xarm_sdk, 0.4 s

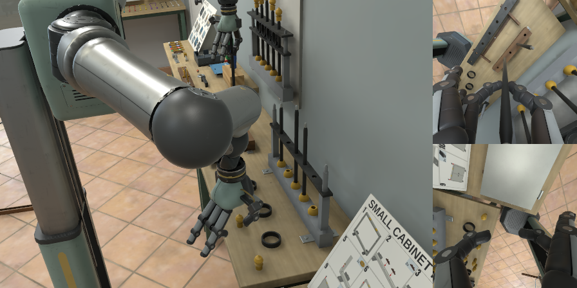R 316 -295 999, 0 0 -100, -93 -37 0, 44, tips 0 -32 129, 23 96 135, 0 30 131, -23 102 129. L 514 530 1156, 1 0 -100, 82 57 1, 5, tips 0 13 144, 23 -80 145, 0 -10 146, -23 -79 145. Base. Camera 178 -1009 1618, 14 87 -48, 98 -20 -8
right.set_servo_cartesian([316.1, -294.6, 999.0, 179.8, 0.2, -68.2])
right.set_gripper_position(294)
right.move_thumb(0.0, -31.8, 129.0)
right.move_index(23.0, 96.3, 134.6)
right.move_middle(0.0, 29.5, 130.9)
right.move_ring(-23.0, 102.2, 129.3)
left.set_servo_cartesian([513.6, 529.8, 1156.1, 179.6, 0.2, 124.8])
left.set_gripper_position(33)
left.move_thumb(0.0, 12.7, 144.0)
left.move_index(23.0, -79.6, 144.7)
left.move_middle(0.0, -9.9, 145.8)
left.move_ring(-23.0, -78.8, 144.7)
base.move(0.0, 0.0, 0.0)

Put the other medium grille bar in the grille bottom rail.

right.set_servo_cartesian([315.6, -295.1, 999.0, 180.0, 0.2, -68.2])
right.set_gripper_position(297)
right.move_thumb(0.0, -32.0, 129.5)
right.move_index(23.0, 100.3, 130.7)
right.move_middle(0.0, 30.1, 130.7)
right.move_ring(-23.0, 101.8, 129.9)
left.set_servo_cartesian([501.0, 440.6, 1187.0, 180.1, -0.2, 139.1])
left.set_gripper_position(0)
left.move_thumb(0.0, -16.2, 126.2)
left.move_index(23.0, -78.8, 145.1)
left.move_middle(0.0, 30.4, 115.5)
left.move_ring(-23.0, -77.9, 144.7)
base.move(0.1, 0.1, 0.0)
